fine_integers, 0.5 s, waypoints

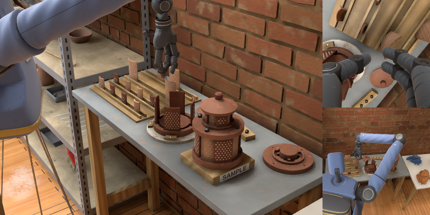R 655 13 171, 4 5 -100, 65 76 6, 20, tips 0 -22 177, 15 20 178, -15 21 178. Base. Camera 331 -1576 826, 16 88 -45, 98 -20 -3
65454,1331,17134,10812,29247,900,1950,0,-2163,17678,1517,2016,17834,-1517,2058,17800,0,0,0

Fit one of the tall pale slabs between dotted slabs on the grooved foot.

67156,4976,14452,17076,26014,873,1934,0,-2175,17677,1517,1992,17834,-1517,1987,17794,0,0,1
